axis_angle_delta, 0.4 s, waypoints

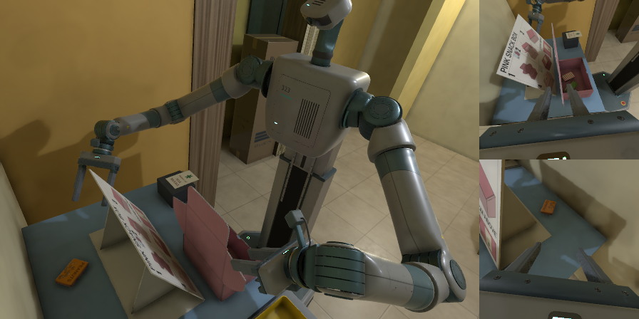R 678 -415 879, 55 39 -74, 57 -82 -1, 93. L 580 188 1063, -10 -70 -71, -99 15 0, 40. Base. Camera 931 388 1595, -67 -50 -55, -66 74 13

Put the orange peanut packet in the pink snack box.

right position: 0.0 0.0 0.0
left position: -1.5 0.4 0.0; rotation: -0.03 -0.09 -1.00 1.6
base: 1.7 -1.8 1.5
